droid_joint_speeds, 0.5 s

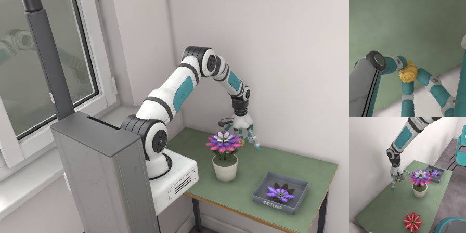R joints -8 66 69 0 44 5, 707 93 66, 0 0 -100, 100 6 0, 20, tips 0 -17 147, 108 -35 134, 11 15 146, -11 16 146, -103 -34 136. Torso joints 757. Base. Camera -497 -713 1017, 61 63 -48, 66 -74 -12

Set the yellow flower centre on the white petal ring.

[0.00, -0.19, 0.14, 0.00, 0.06, 0.00, 0.97, 0.000, 0.000, 0.000, 0.000, 0.000, 0.000, 0.000, 0.000, 0.000, 0.000, 0.000, 0.000, 0.000, 0.000, 0.000, 0.000, 0.000, 0.000, 0.000]
